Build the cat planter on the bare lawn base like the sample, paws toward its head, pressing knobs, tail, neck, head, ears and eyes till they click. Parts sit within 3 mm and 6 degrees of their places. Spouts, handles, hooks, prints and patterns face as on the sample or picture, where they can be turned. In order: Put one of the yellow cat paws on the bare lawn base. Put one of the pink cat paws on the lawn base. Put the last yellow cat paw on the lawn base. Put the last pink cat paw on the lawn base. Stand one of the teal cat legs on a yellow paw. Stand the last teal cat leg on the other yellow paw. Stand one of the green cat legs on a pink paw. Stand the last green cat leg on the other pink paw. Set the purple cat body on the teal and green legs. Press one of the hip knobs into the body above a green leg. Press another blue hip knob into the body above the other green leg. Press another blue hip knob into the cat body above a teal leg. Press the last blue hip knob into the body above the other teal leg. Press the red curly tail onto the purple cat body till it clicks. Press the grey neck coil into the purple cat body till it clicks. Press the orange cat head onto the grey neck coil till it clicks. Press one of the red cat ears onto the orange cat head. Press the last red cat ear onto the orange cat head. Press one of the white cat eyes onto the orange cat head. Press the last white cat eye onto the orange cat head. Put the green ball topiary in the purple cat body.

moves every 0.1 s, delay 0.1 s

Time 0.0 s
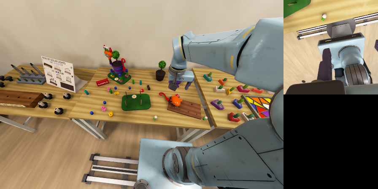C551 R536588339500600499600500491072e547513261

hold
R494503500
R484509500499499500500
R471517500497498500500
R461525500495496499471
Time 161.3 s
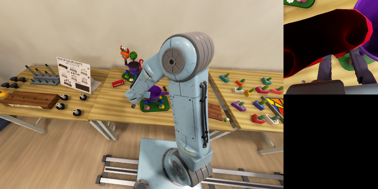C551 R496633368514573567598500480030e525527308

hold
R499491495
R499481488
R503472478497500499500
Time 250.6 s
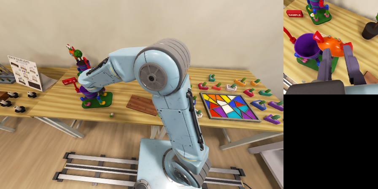C551 R425591370458551575579479558021e512527299

R501493501493487492500e517499512
R501494501494488493500e519503519
R502495502494488493500
R502495501493487492500
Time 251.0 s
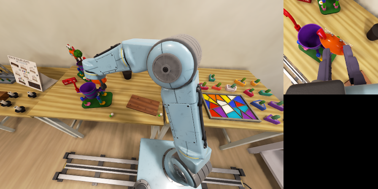C551 R425588370452562562566478572021e518527303

R502496501493486492500
R503496503493486491500
R504496504493485491500
R505497504492484491500
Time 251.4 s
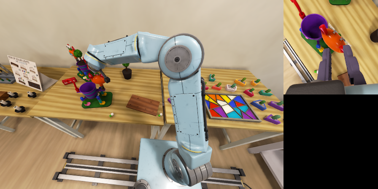C551 R427585371449573546547479586021e525530313

R506499505492485491500
R505501504493485491500
R505504504493485492500
R505507505492486492500
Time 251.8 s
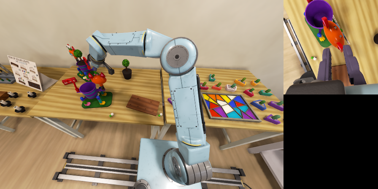C551 R429585373452585522521486597021e527539327

R504508504492486491500
R503509502493485491500
R503511502494486492500
R502514503495490494500
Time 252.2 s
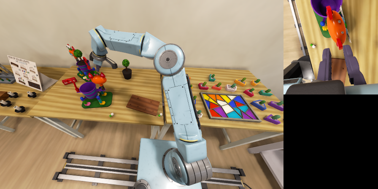C551 R431587374459591505501495600021e523546332

R501514504497494496500
R500508502
R500503501
hold
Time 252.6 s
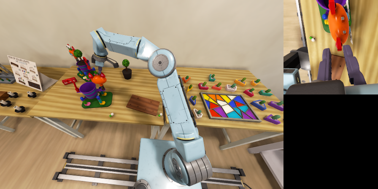C551 R432592375465594496490500600021e519551335

hold
R500505503500503500500
R500511505500506500500
R500514506499506500500
